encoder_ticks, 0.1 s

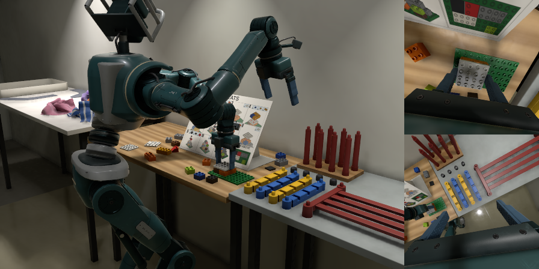R joints 109 93 -70 111 -83 108 -162, 347 -470 365, 34 0 -94, 0 -100 0, 110. L joints 84 -9 -107 80 87 -73 104, 369 -128 43, 0 -1 -100, 24 -97 1, 63. Torso joints 339. Base. Camera -401 -1376 584, 45 85 -28, 88 -47 -1
3286,3111,1248,3306,1101,3273,207,110,3004,1945,835,2956,3038,1217,3230,63,339,0,0,2048

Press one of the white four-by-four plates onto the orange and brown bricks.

3286,3111,1248,3306,1101,3273,207,110,3004,1945,835,2957,3038,1217,3230,73,339,0,0,2048
